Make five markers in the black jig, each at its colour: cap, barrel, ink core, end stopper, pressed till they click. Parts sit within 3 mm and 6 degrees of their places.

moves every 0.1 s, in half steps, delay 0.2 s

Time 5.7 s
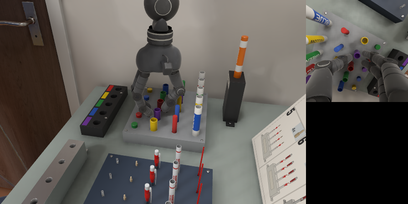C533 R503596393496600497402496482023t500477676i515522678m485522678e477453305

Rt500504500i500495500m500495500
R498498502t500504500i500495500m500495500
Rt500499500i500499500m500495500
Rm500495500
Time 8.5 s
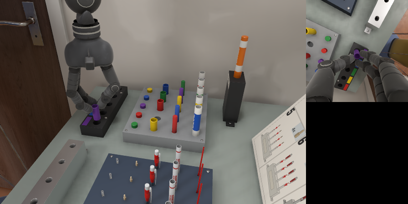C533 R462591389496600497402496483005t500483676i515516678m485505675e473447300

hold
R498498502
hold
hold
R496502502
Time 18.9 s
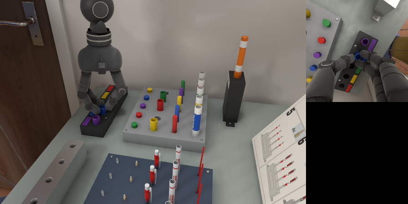C533 R464599400494600496402493483007t500483676i515519679m485506676e479453313

Rt500493500i500506500m500514501
Rt500495501i500504500m500514502
hold
Rt500499501m500505501
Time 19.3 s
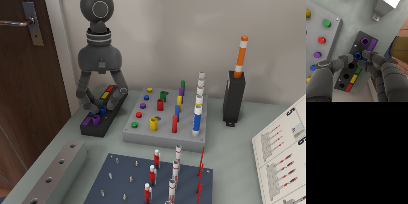C533 R464599400494600496402493483020t500477676i515524678m485516677e479453313

R498494502t500499500
R498480502i500499500
R500464502m500501500
R510458506
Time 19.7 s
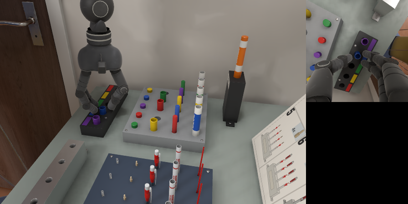C533 R464598400494600496402493483026t500475677i515525678m485523678e479453313

R528462510e488478490
R554468519e492484500
R576474527500500498500e498492508
R590480533e502498520
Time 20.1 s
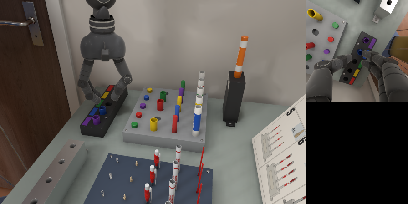C533 R469590401494600496402493483027t500475676i515524678m485524678e476449311

R596486535e506504528
R600490535e510508534
R598494535e512512536
R586502531502502498500e512516536
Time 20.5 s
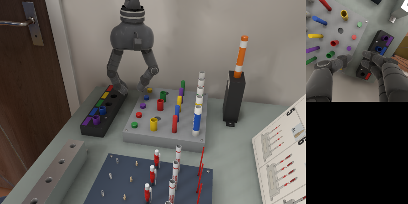C533 R488587408494600496402493483027t500475676i515524678m485524678e476448316

R570512525
R548520517500500496500
R526530510
R510532506
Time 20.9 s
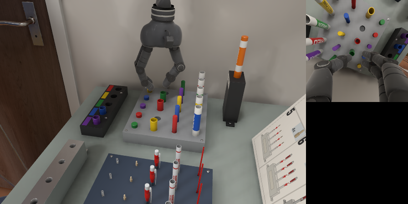C533 R505589414494600497402493483027t500475676i515524678m485524678e478450323

R500530504502500498500
R498518502
hold
R496500502500500498500
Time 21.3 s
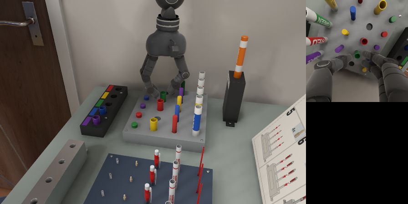C533 R508595415495600497402495483027t500475676i515524678m485524678e480455326

hold
hold
hold
Rt500504500i500495500m500495500
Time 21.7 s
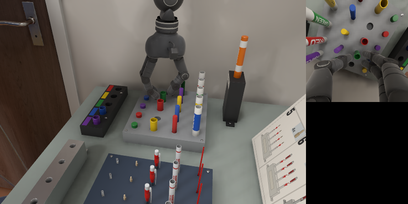C533 R508596415496600497402495483027t500475676i515524678m485524678e481456326

hold
R498498502t500504500i500495500m500495500
Rt500504500i500495500m500495500
Rt500504500i500495500m500495500
Rt500504500i500495500m500495500
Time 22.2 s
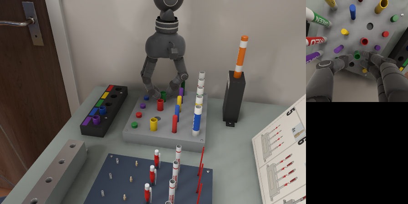C533 R508596415496600497402495483017t500479676i515519678m485519678e481456326

Rt500499500i500500499m500495500
Ri500500499m500495500
Rm500495500
Rm500495500
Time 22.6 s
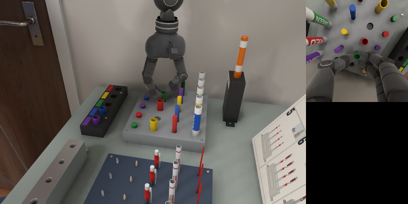C533 R508596415496600497402495483012t500480677i515517678m485513678e481456326

Rt500502500i500499500m500499500
Rt500505498i500497499m500499498
Rt500508497i500495498m500497497
Rt500504499i500496499m500499499
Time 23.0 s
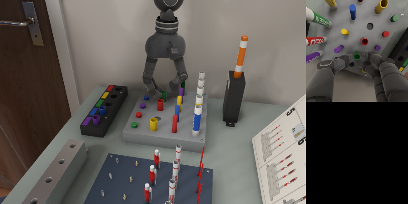C533 R508596415496600497402495483010t500480677i515517678m485509678e481456326

R498488502
R498470502i500495498
R494454502t500504499i500494498m500499500
R488450500
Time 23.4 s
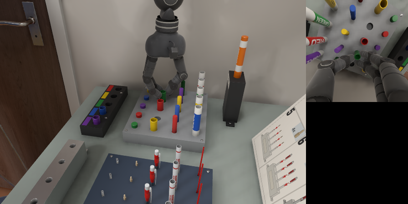C533 R508595415496600497402495483007t500482676i515517678m485507676e481455326

R470460498e486474490
R440476497i500494498m500499500e488478486
R412486497t500504498m500499500e490484482
R396494495i500493498e494492480
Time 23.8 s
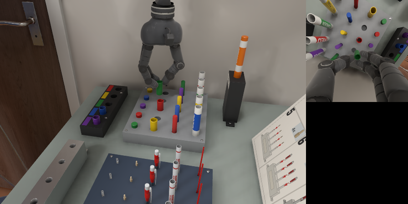C533 R504586414496600497402496483006t500483676i515517678m485506676e478450323

R390500495t500505498m500498500e496496484
R388504495m500498499e498498490
R396510495i500492497e502502494
R414512497e504506500
